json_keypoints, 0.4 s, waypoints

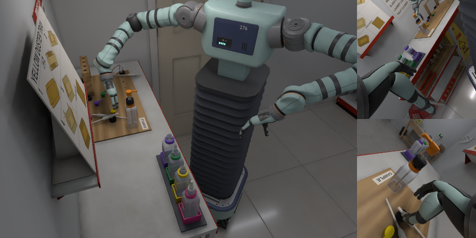R 369 -452 110, 0 0 -100, 68 74 0, 51, tips 13 8 104, 18 71 105, 4 71 105. L 337 209 182, 0 0 -100, -50 87 0, 81, tips 13 10 103, 18 -89 104, 3 -90 105. Base. Camera 1122 280 879, -68 -35 -65, -47 89 1
{"right": {"points": [369.0, -451.5, 230.0, 345.0, -477.8, 110.0, 392.7, -425.7, 109.9], "thumb": [13.0, 7.7, 104.3], "index": [17.7, 70.8, 105.5], "middle": [3.6, 71.0, 105.4]}, "left": {"points": [337.0, 209.0, 302.3, 312.1, 253.0, 182.4, 362.3, 165.8, 182.2], "thumb": [12.7, 10.3, 103.3], "index": [17.8, -89.0, 104.3], "middle": [3.5, -89.5, 105.2]}, "base": [0.0, 0.0, 0.000]}

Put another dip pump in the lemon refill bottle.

{"right": {"points": [368.5, -450.6, 221.1, 346.4, -474.7, 101.1, 390.3, -426.9, 101.0], "thumb": [13.0, 13.7, 104.3], "index": [17.7, 65.8, 105.5], "middle": [3.6, 66.0, 105.4]}, "left": {"points": [336.8, 209.0, 302.3, 312.0, 253.0, 182.4, 362.1, 165.8, 182.2]}, "base": [0.1, 0.1, 0.000]}
